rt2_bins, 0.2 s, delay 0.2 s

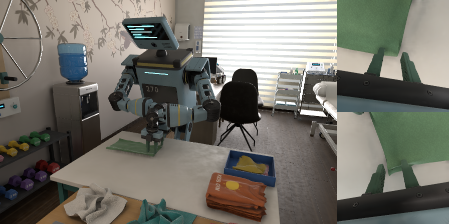R 335 132 837, 7 -3 -100, 11 -99 4, 33. L 439 148 834, -5 -6 -100, -13 99 -6, 33. Base. Camera 1487 793 1420, -85 -44 -28, -47 88 2

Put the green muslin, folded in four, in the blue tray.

0 128 128 121 128 128 128 179 127 128 121 127 127 128 178 128 128 128
